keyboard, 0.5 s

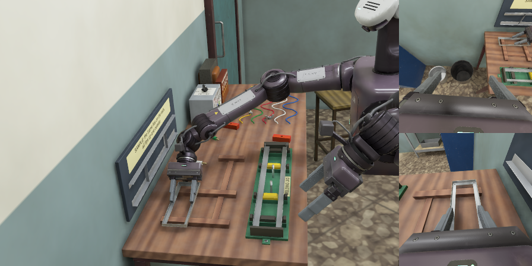R -128 818 1213, -14 58 -80, -99 -1 17, 55. L 176 552 784, -67 73 9, 22 8 97, 110. Base. Camera 854, -4 44 90, 100 9 0

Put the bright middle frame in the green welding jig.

R> d1 r27 z3
